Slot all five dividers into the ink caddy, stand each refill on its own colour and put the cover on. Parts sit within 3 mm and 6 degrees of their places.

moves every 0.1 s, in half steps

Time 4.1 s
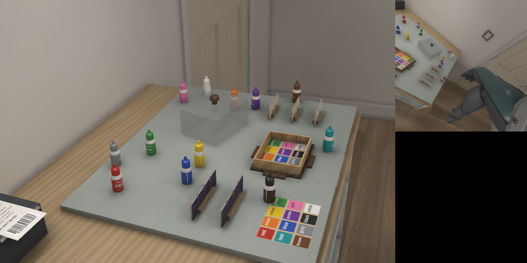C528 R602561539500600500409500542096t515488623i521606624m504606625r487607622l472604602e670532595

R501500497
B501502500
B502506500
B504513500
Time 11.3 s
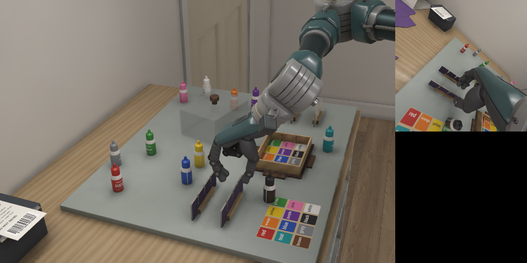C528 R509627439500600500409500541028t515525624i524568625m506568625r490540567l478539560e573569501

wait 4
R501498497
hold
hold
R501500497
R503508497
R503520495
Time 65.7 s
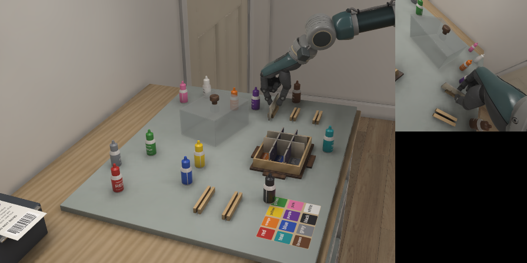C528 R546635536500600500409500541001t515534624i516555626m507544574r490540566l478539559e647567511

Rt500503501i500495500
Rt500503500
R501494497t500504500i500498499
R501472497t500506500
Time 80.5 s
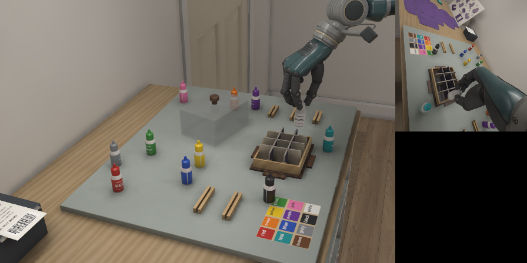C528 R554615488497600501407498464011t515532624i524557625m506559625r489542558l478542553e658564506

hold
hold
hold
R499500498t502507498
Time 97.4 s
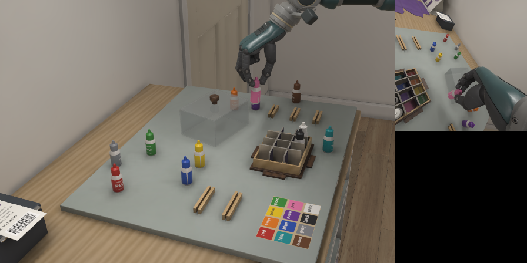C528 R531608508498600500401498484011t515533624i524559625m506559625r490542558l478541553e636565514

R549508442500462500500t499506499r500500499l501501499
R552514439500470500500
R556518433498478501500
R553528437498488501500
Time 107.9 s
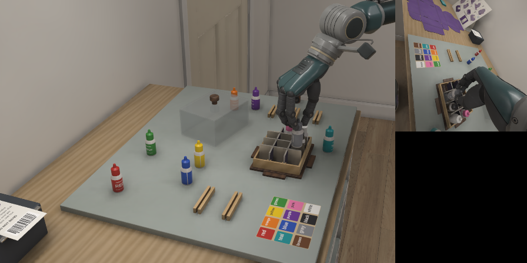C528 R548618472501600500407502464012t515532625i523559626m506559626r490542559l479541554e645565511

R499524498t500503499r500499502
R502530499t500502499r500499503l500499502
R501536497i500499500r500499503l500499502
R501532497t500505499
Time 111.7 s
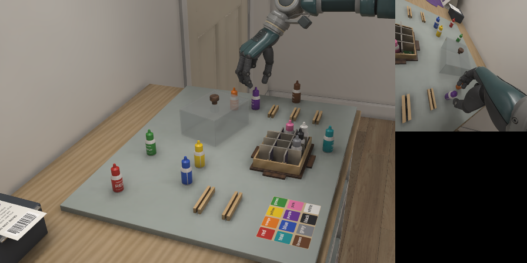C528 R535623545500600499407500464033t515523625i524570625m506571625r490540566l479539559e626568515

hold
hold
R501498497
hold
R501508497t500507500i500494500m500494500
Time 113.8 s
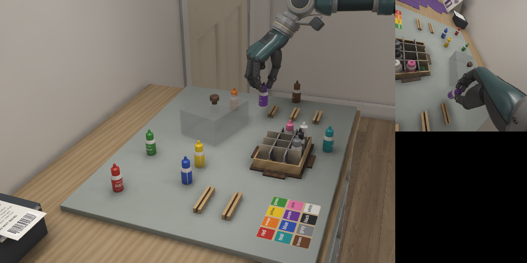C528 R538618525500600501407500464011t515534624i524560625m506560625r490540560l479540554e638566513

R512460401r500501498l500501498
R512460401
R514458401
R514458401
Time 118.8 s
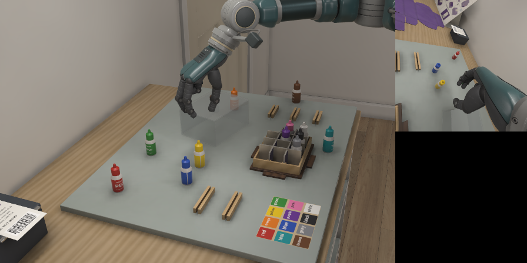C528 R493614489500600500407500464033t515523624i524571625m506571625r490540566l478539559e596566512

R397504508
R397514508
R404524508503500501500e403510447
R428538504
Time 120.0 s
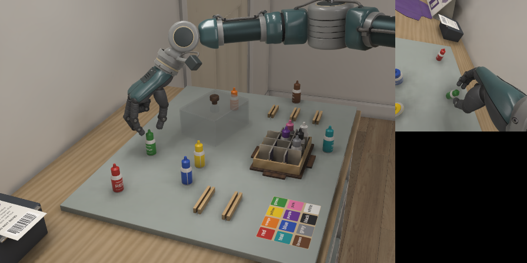C528 R465627492500600500407500464028t515525624i524568625m506568625r490540566l478539559e568573498

R501518497t500506499i499498499m500498499r500501499l501500499
R503508497t500501500i500498500m500497500r500500501l501500500
Rt500503500i500496500m500495500r500500501
hold
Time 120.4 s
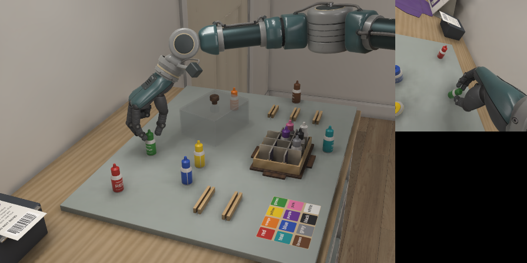C528 R465629492500600500407500464019t515530624i524564625m506563625r490540566l479539559e568574497

Rt500503500i500495500m500496500
Rt500501500i500499500m500499500
R501494497t500503499i499498499m500498499r500500499
R503470497t500506498i499498499m500497498r500500497l500500497
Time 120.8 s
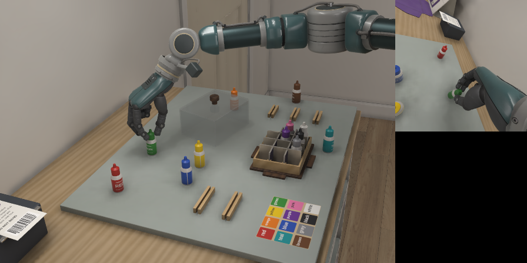C528 R465629492500600500407500464014t515532624i524561625m506560625r490540566l479539559e568574497

R511440496
R533416498i500497500r500500497
R557410500r500500497l500500498e550456536
R582426501t500504499i500497499l500500498e574460545
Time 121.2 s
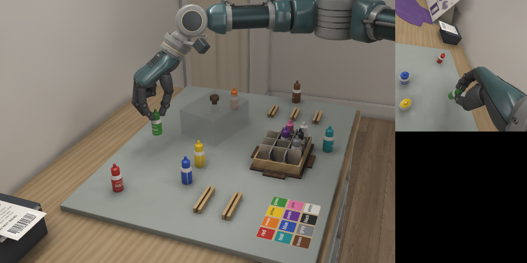C528 R471614492500600500407500464012t515533623i524560625m507560625r491540563l479539556e575567503

R599450500r500500497l501501498e590476544
R609474500499500498500r500500497l501501498e602488543
R614486501
R616500500r499501498l500501498
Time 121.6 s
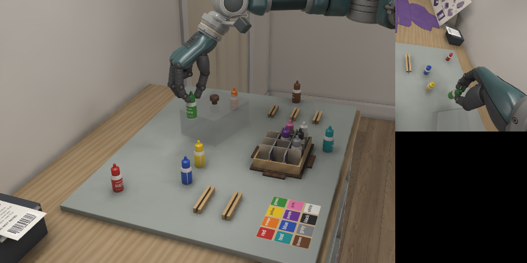C528 R494607493500600501407500464012t515533624i524560625m507560624r491540559l479540554e597563512

R616506500
R616512500
R614516501
R614520501t501505499r500502499
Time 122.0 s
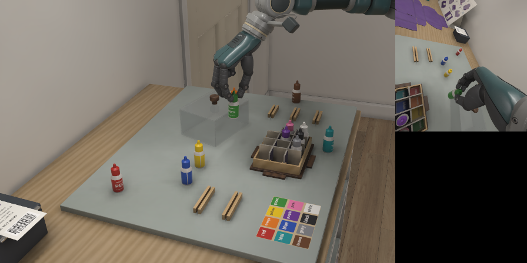C528 R518609493500600500407500464012t515533624i524560625m507560624r490541558l479541552e620565515

R610522502
R595528501
R571532500
R539522498
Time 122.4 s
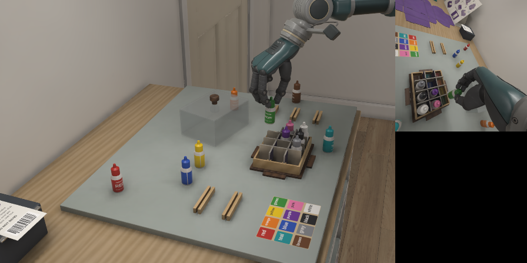C528 R538615494500600500407500464012t516533624i524560625m507560624r490542557l479541552e640565513

R512508498
hold
hold
R502500499497500497500
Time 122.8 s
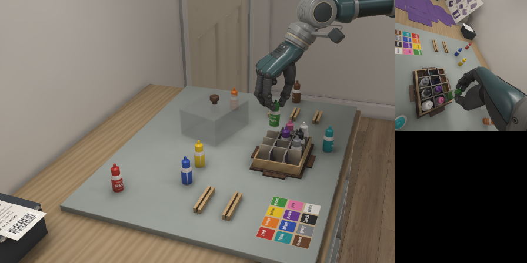C528 R539616494500600500407500464012t516533624i524560625m507560624r490542557l479541552e642566512

R503504501496500495500
R500506500496500495500
R499506498
R501512496
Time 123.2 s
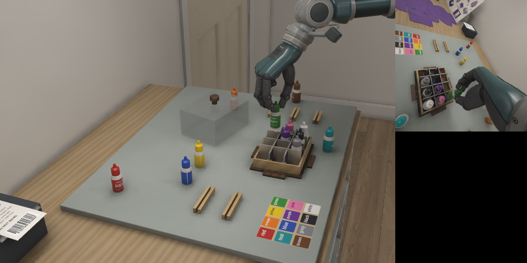C528 R539617495503600497407502464012t516533624i524560625m507560624r490542557l479541552e641566513

R501522497
R501532497
R501536497
R501532497
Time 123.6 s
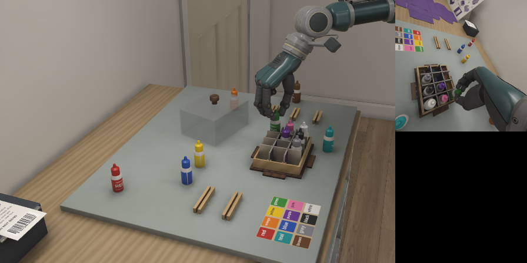C528 R540623494503600497407502464012t516533624i524560625m507560624r490542557l479541552e640567513

R501528497
R501520497
R501512497
R501504497
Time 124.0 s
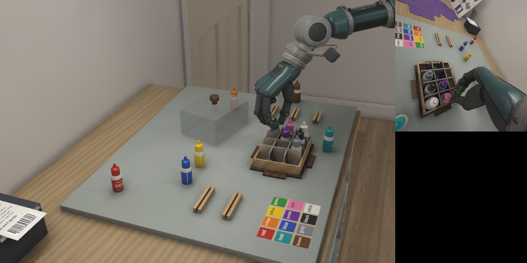C528 R540628495503600497407502464012t516533624i524560625m507560624r490542557l479541552e640568513

hold
hold
Rt500502499i500499499m500499500
R501500497500502500500t500499500i500499500m500499500
Ri500501500m500501500
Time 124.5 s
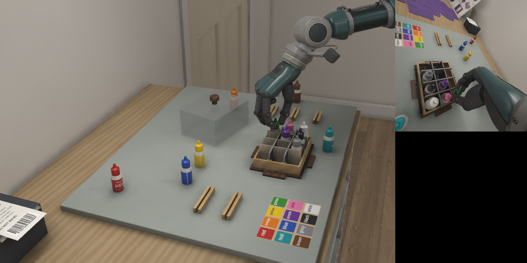C528 R540628495503600497406502465013t515532624i524560625m507560625r490542557l479541552e640568513

Rt500498500i500502500m500502500
R501498497t500498500i500503500m500503500
R499494498t500497500i500503500m500503500
R499484496t500493500i500508500m500508500r500499502l500499502
R501474496m500508500r500497504l500499504
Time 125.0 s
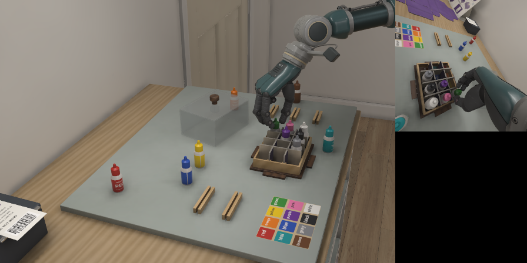C528 R540627495503600497406502465021t515528624i524564625m507564625r490542558l479541553e640567513

R501462497t500495501i500506501r500498506l500499503
R503458503m500503501
R512460525r500501503l500500502
R525468551t500499500r500500502
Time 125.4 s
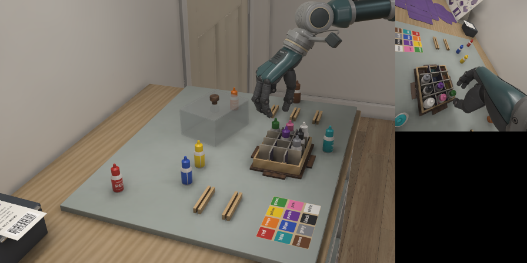C528 R540619497503600497406502465033t515523625i524571626m507571625r490540563l478540556e642566512

R538482578501500502500r500500502
R545492593503500501500r500500502l500500502
R547502600503500501500
R547504598503500501500
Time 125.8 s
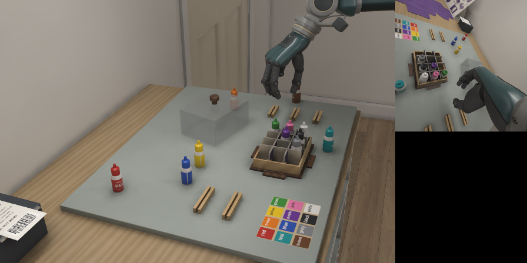C528 R549617516502600498406501465033t515523624i524571626m507571626r490540566l478540559e649565510

R547506598503500501500
R549508598503498501500l501499501
R547510598503498501500
R546512597503500501500
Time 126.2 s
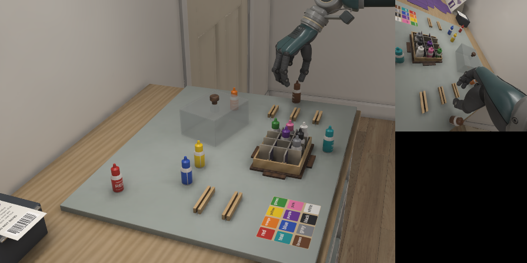C528 R559619537501600499407500464033t515523624i524571626m507571626r490540566l479539560e651565509

R540518586503500501500
R533520569
R519512538
hold
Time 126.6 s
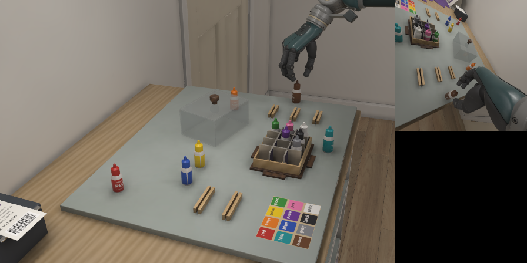C528 R566623552500600499407500464033t515523624i524570626m507571626r490540566l479539560e648566511

hold
hold
R501498497
hold
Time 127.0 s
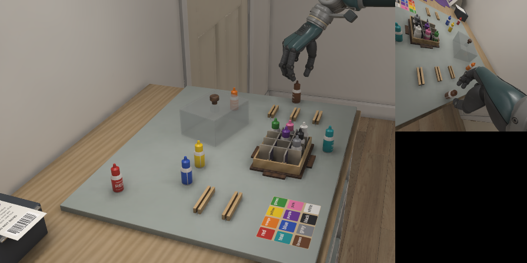C528 R566623552500600500407500464033t515523624i524570626m507571626r490540566l479539560e648566511

R501508496t500506500i500494500m500494500
R500526494t500512500m500488500
R500534494i500493500m500492500
R501528496t500505500i500493500m500494500
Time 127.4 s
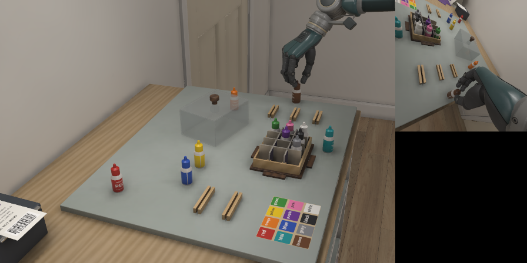C528 R566628552501600500407500464015t515533625i524564626m507562626r490540566l479539560e647566511

R501514497t500501499i499497499m500498499
R501504497t500505498i499496498m499495498r500500498l500500498
Ri499499499m499497499r500500497l500500497
hold
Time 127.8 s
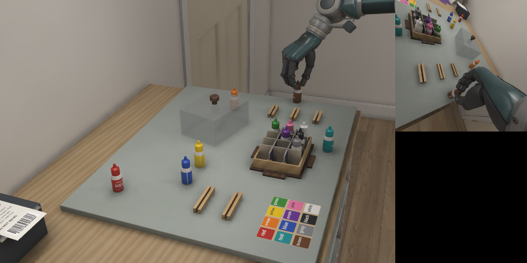C528 R566629552500600500407500464012t515534624i523561625m506560625r490540564l479539558e647567511

Ri500499500r500500497l501500497
Rt500504499i500498500r500500497
R498490488l500501498
R495472470
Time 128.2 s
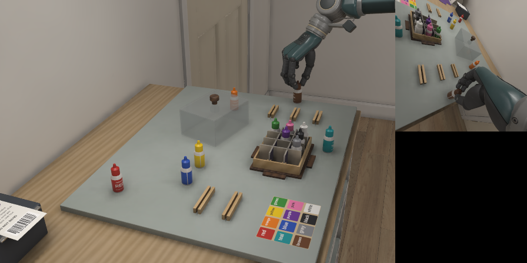C528 R566628551500600500407500464012t515534624i524561625m506560625r490540561l479539555e647566511

R488460445r500501498l500501499
R482462418m500497499l500501499
R476466401
R475468397i500498499r499501499
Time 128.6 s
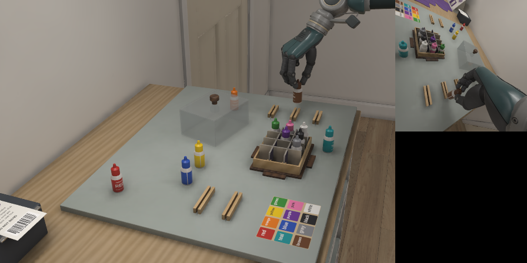C528 R561621533500600500407501464012t515534624i524561625m506560625r490541559l479541554e654564508

R477470396t500505499
R477470396
R477470396499500498500
R475468397l500500499
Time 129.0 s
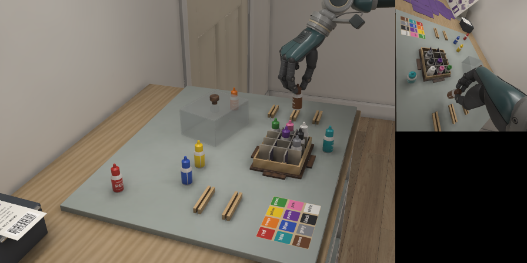C528 R556615512501600501407501464012t515534624i524561625m506560625r490542559l478541554e657563507

R475470397
R477470396
R477470396
R477470396
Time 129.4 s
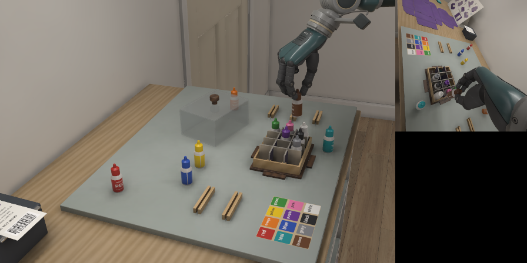C528 R551608491501600501407501464012t515534624i524561625m506560625r490542559l478541553e654563508

R477470396
R477470396
R477488404499500498500t500506498i499497499m500496498r500501499
R482522418
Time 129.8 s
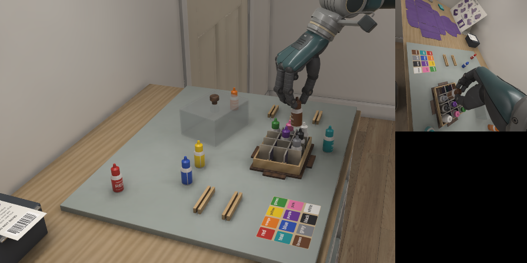C528 R546605470502600501407502464011t515534624i524561625m506559625r490542558l478541553e642566512

R488550443
R495564472498500501500r500500499e492506502
R501554489e504498499
R501526497
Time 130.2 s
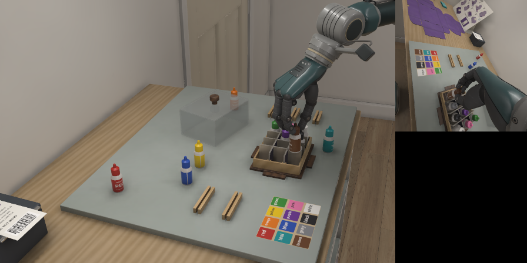C528 R545616465502600500407502464011t515534624i523561625m506559625r490542558l478541553e638568513

R501506497
hold
hold
R501500497501500504500
R503502497501500508500
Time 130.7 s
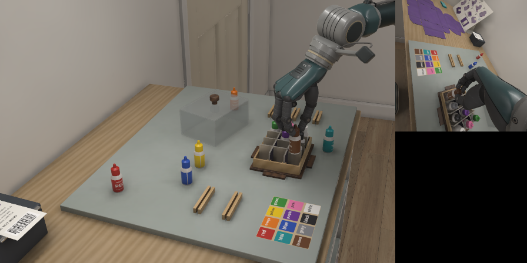C528 R545617465501600500407501464011t515534624i523561625m506559625r490542558l478541553e638568513

R503512497501500508500
R504522499
R500532500
R499536498t499506499i500498500
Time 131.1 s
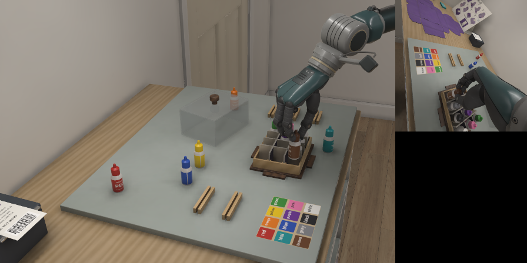C528 R545621465497600500407498464011t515534624i523561625m506559625r490542558l478541553e641568513

R501534496
R501528497
R501520497t499505499m500497499
R499512498t499504499i500499500r500500501
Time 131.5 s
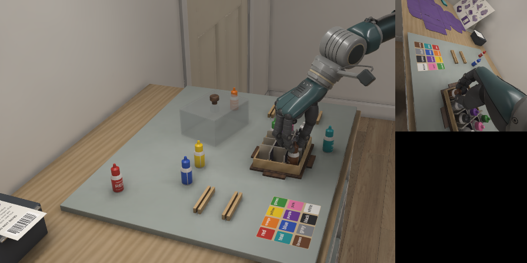C528 R545627465497600500407498464011t514534624i524561625m506559625r490542558l478541553e640570513

Rl501500501
R501502497t500504499
Rr500499501
hold
Rt500503499m500498499
Rt500501500m500499500r500501500
R501500497500502500500t500499500i500501500m500501500
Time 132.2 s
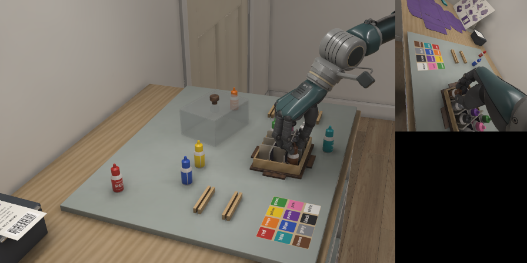C528 R545628465497600500407497464012t514534624i524561626m506560625r490542559l479541553e640570513

Rt500498500i500502500m500501500
Rt500498500i500503500m500502500
Rt500497500i500503500m500503500
R501496497t500495500i500505500m500506500r500499501l500500501
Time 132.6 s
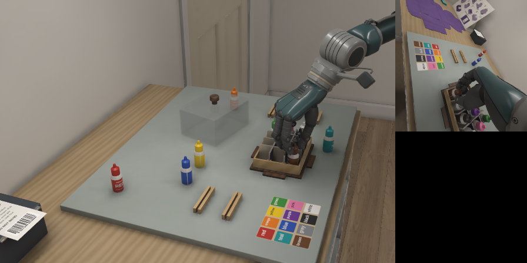C528 R545628465497600500406497465017t514531624i524563626m506562625r490542559l479541554e640570513

R501484497t501492500i500508500m500509500r500500502l500499502
R501472496t501493500i500506500r500500502l500499504
R501464496r500500502
R494458496r500500502l501499504
